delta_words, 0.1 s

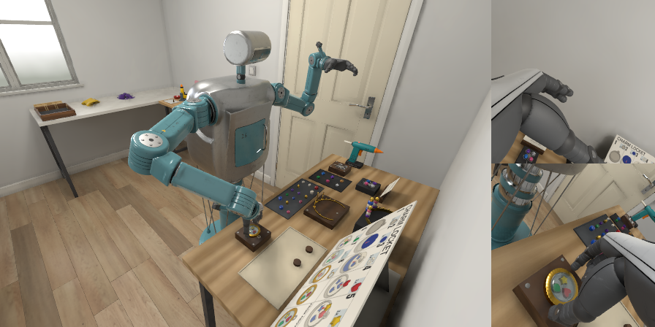R 26 586 588, 0 100 0, 47 0 88, 41, tips 15 8 124, 16 85 126, 6 43 74. L 419 139 1077, -26 24 -94, -96 2 27, 96, tips 15 12 123, 21 -106 124, 4 -106 125. Base. Camera 636, 0 49 87, 100 0 0

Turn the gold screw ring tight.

R away 1 ccw 29 open 1t500500500i500500500m500500500 L right 0
